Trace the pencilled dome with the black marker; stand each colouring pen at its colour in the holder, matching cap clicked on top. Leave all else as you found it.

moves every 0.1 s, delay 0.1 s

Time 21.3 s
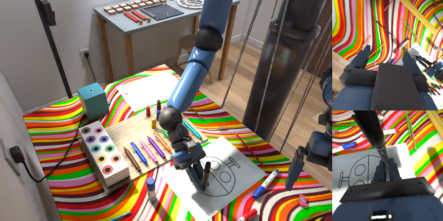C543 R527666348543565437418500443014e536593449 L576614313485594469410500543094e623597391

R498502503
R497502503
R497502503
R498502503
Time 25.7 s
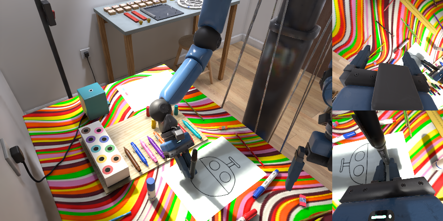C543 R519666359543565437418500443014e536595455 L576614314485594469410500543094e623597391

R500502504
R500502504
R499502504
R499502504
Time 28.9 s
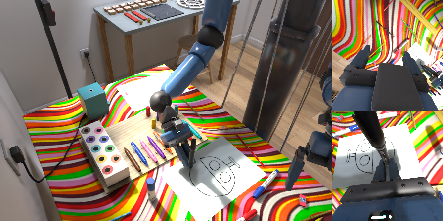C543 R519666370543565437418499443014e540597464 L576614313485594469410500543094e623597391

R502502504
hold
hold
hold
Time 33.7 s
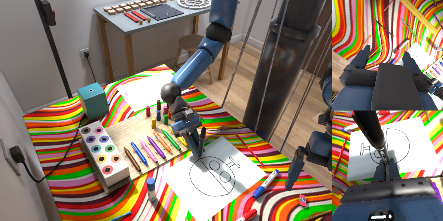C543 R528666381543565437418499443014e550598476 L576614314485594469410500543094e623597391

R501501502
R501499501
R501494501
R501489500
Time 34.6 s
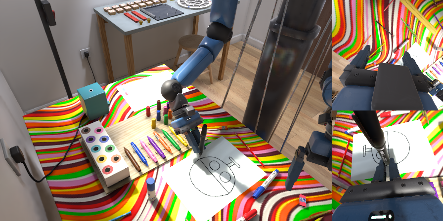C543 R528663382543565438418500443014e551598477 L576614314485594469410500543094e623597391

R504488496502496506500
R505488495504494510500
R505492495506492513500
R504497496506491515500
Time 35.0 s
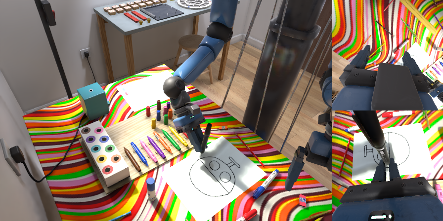C543 R530659380540571442421495439014e551598477 L576614313485594469410500543094e623597391

R502500497506491515500
R502501497506491515500
R502502497506491515500
R503502497506491515500
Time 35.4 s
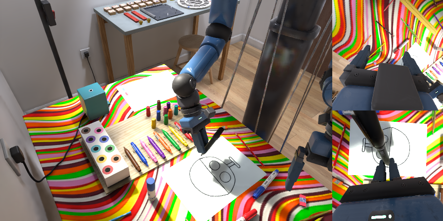C543 R531659379531583453431486429014e550598475 L576614313485594469410500543094e623597391

R503501497506491515500
R502501497506491516500
R502501497506491516500
R503501497507491515500
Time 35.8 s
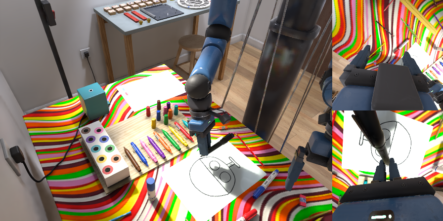C543 R532660377513593466448478417014e549598472 L576614313485594469410500543094e623597391

R503501497507491515500
R502501497506491515500
R502501497506491515500
R503501496506491515500
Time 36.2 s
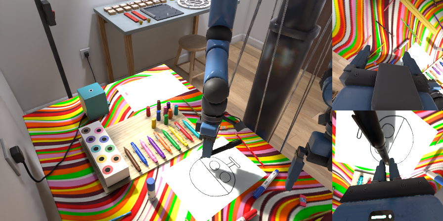C543 R533660376497597476464476410014e549598468 L576614313485594469410500543094e623597391

R503501497506491515500
R503501497506491515500
R503501496507491515500
R503501497507491515500
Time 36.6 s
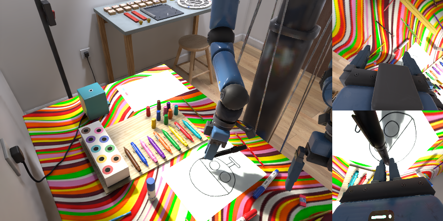C543 R534661374475595484484480403014e550597463 L576614313485594469410500543094e623597391

R503501497506491515500
R503501497506491515500
R504501496506491515500
R505506496506491515500
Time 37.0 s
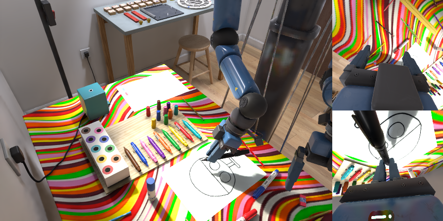C543 R535661373455589489502488401014e553596458 L576614313485594469410500543094e623597391

R505511495505492514500
R505518494504493510500
R505522495503495507500
R503517497
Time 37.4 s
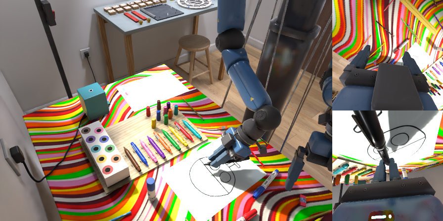C543 R538666370439579489515498401014e556595451 L576614313485594469410500543094e623597391

R502509499500499501515
R500503501500500500500
R500502501
hold
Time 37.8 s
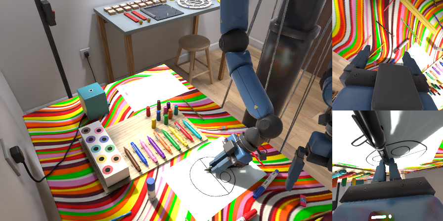C543 R538671369436576489518500402014e558593447 L576614313485594469410500543094e623597391

hold
hold
hold
hold
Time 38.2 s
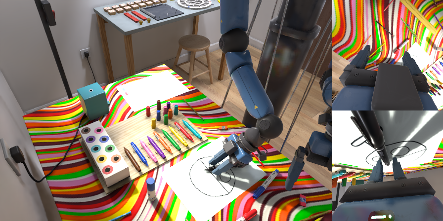C543 R538671369436576489518500402029e558593447 L576614313485594469410500543094e623597391

R500494501
R499486501500501499492
R498478500499503496494
R495477502498506493500
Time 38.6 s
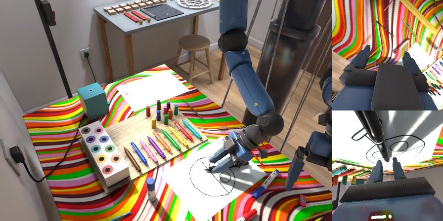C543 R538668369437577489517500401029e557594448 L576614313485594469410500543094e623597391

R486484503496509490500
R477492503495511489500
R472497504495512488500
R470499504495513487500
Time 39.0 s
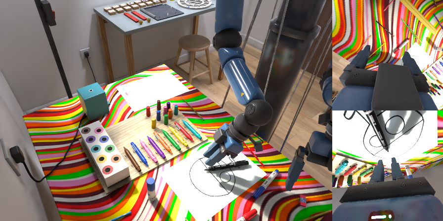C543 R531661371449586492502492400023e553595453 L576614314485594469410500543094e623597391

R469499504494513487500
R469498504494512488500
R469498505495512488500
R469498505495512487500
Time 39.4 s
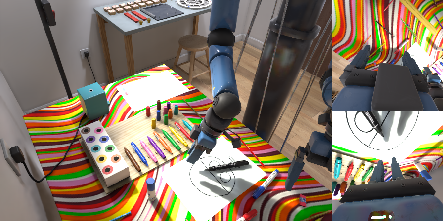C543 R517660373465593493480485403023e548596456 L576614313485594469410500543094e623597391

R469498504494512487500
R469498504494512488500
R468498505495512488500
R468499505495512487500
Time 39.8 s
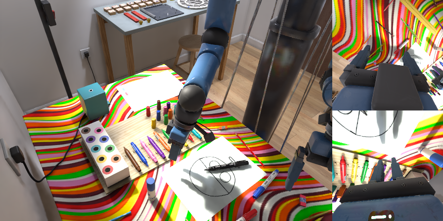C543 R503660375483598489459483410023e543596456 L576614313485594469410500543094e623597391

R468498505495512487500
R468498505495512488500
R468498504494512488500
R468498504494512487500
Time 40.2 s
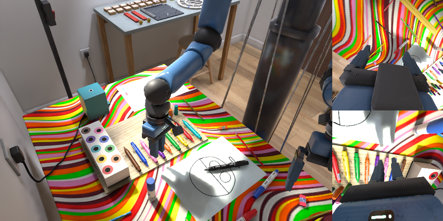C543 R489659377500598482440486421023e536594453 L576614313485594469410500543094e623597391

R468498505495512487500
R468498505495512488500
R470501504495512488500
R473504504495512488500
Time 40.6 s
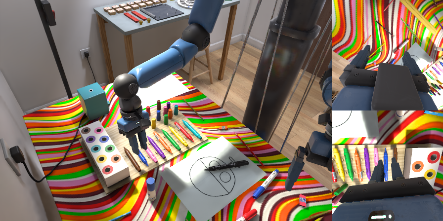C543 R475659379515595473425493435023e525591450 L576614313485594469410500543094e623597391

R480506503496510490500
R488507502497507494500
R495505500498503497500
R499502500
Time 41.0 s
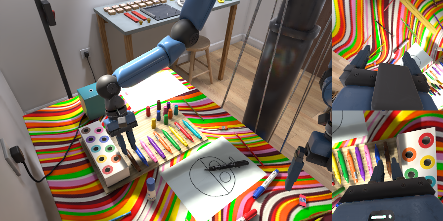C543 R467662380523591465416500445023e515586448 L576614313485594469410500543094e623597391

hold
hold
R501507500
R502515500500501500500
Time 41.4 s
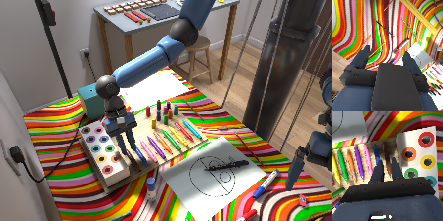C543 R467662380523590464416500445023e514586448 L576614313485594469410500543094e623597391

R502518500
R501518500
R500512500
R500505500
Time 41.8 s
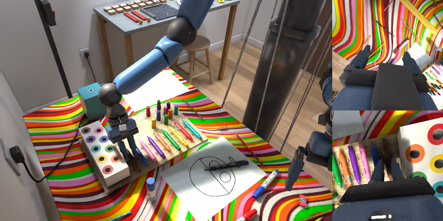C543 R468670380523590464416500446023e512584446 L576614313485594469410500543094e623597391

hold
hold
R501500501500500500477
hold
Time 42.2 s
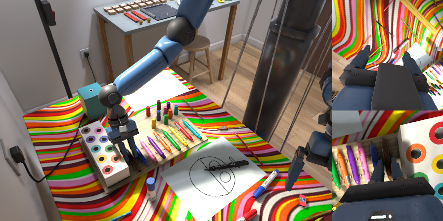C543 R468670380523590464416500446023e511584446 L576614313485594469410500543094e623597391

R500500500
hold
hold
hold
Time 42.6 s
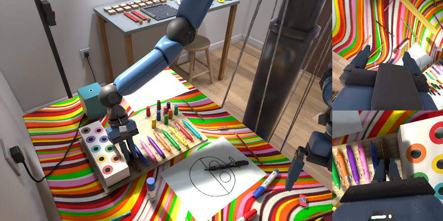C543 R468671380523590464416500446014e511584446 L576614313485594469410500543094e623597391

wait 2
R500496501501500501500
R500490501502499502500
R498484501503498505500
R497479502505496508500
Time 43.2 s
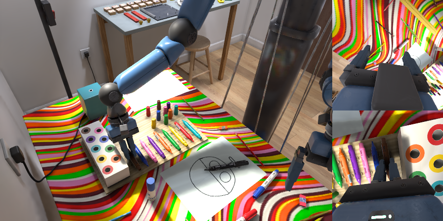C543 R467668380521592466416499445014e513585446 L576614313485594469410500543094e623597391

R495479504507495511500
R492480505508494513500
R491481506509493514500
R490480507510493514500
